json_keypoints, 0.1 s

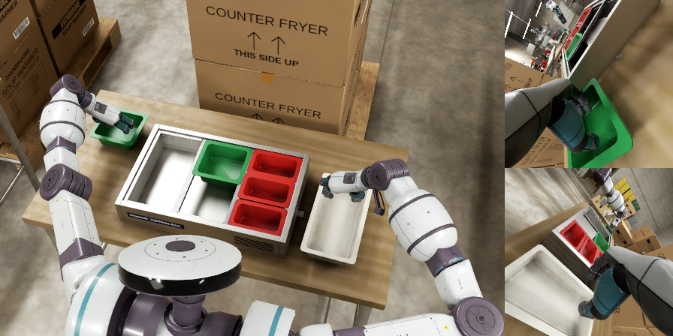R 705 -271 186, 33 -1 -95, 3 100 0, 53, tips 21 21 153, 30 95 155, 6 95 154. L 885 600 61, 36 -1 -93, 2 100 -1, 54, tips 21 -21 153, 30 -95 154, 6 -95 154. Base. Camera -391 -318 1678, 59 18 -78, 28 -96 -2
{"right": {"points": [666.2, -270.2, 299.5, 704.2, -307.5, 185.9, 706.5, -234.3, 186.2], "thumb": [21.2, 21.3, 153.4], "index": [29.7, 95.1, 154.6], "middle": [6.2, 94.8, 154.4]}, "left": {"points": [841.9, 601.3, 172.8, 886.1, 636.7, 60.7, 884.6, 562.7, 61.2], "thumb": [21.0, -20.9, 153.1], "index": [29.9, -95.4, 154.4], "middle": [6.0, -95.1, 154.1]}, "base": [0.0, 0.0, 0.000]}

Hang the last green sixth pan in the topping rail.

{"right": {"points": [665.8, -270.3, 299.7, 703.8, -307.8, 186.1, 706.2, -234.1, 186.5], "thumb": [21.4, 20.9, 153.5], "index": [29.7, 95.3, 154.6], "middle": [6.2, 94.2, 153.7]}, "left": {"points": [841.8, 601.2, 157.7, 886.1, 636.7, 45.7, 884.6, 563.0, 46.0], "thumb": [21.3, -21.2, 153.2], "index": [29.9, -95.6, 154.4], "middle": [6.0, -95.2, 154.2]}, "base": [0.0, 0.1, 0.000]}
